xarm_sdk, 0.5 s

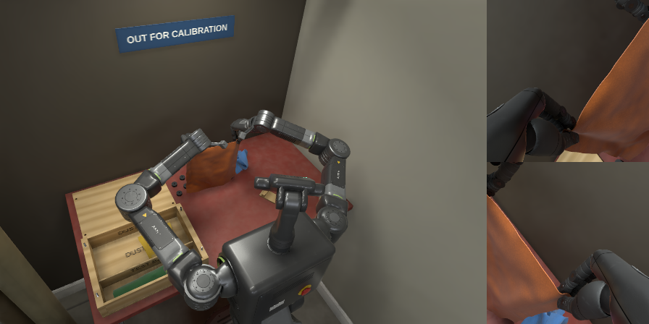R 591 -201 1121, 16 -4 -99, 94 31 14, 0, tips 14 38 126, 24 49 125, 6 50 127, -10 43 56, -22 41 51. L 592 14 1120, 19 13 -97, -93 34 -14, 0, tips 17 -41 125, 25 -51 126, 5 -47 126, -10 -43 56, -22 -42 51. Base. Camera -318 369 2026, 59 -41 -69, -49 -87 9
right.set_servo_cartesian([590.9, -201.4, 1121.2, 172.0, 5.2, 107.8])
right.set_gripper_position(0)
right.move_thumb(13.8, 37.6, 125.7)
right.move_index(24.2, 49.0, 125.3)
right.move_middle(5.5, 50.0, 127.1)
right.move_ring(-9.9, 43.2, 56.1)
right.move_little(-21.8, 41.5, 51.1)
left.set_servo_cartesian([592.2, 13.9, 1119.8, -171.9, 11.0, -108.6])
left.set_gripper_position(0)
left.move_thumb(16.8, -41.2, 125.1)
left.move_index(24.7, -51.3, 125.9)
left.move_middle(5.2, -47.4, 125.7)
left.move_ring(-10.2, -43.1, 56.0)
left.move_little(-22.0, -42.0, 50.9)
base.move(0.0, 0.0, 0.0)

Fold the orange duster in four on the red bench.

right.set_servo_cartesian([558.9, -200.2, 1108.5, 171.9, 5.1, 107.8])
right.move_thumb(16.6, 58.7, 118.1)
right.move_index(22.1, 42.5, 122.8)
right.move_middle(5.1, 39.9, 121.5)
right.move_ring(-10.1, 43.1, 55.8)
right.move_little(-21.4, 41.4, 51.3)
left.set_servo_cartesian([559.5, 14.4, 1107.7, -171.6, 11.0, -108.6])
left.move_thumb(16.5, -58.6, 118.6)
left.move_index(21.4, -43.0, 122.9)
left.move_middle(5.0, -39.7, 121.4)
left.move_ring(-10.7, -42.6, 55.6)
left.move_little(-21.4, -41.6, 51.3)
base.move(0.2, -0.1, 0.0)
